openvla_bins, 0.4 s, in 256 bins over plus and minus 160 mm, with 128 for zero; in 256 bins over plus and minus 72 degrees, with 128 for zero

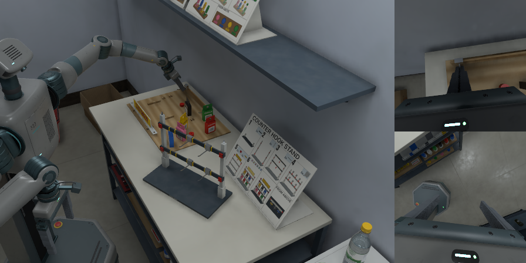R -427 317 1224, 0 80 60, -12 59 -80, 128. L -89 -259 2346, 42 57 71, 48 52 -70, 2. Base. Camera 1999, 0 -80 -60

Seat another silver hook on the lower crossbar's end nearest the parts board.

128 128 128 128 128 128 255 116 117 68 127 127 127 1 128 128 128
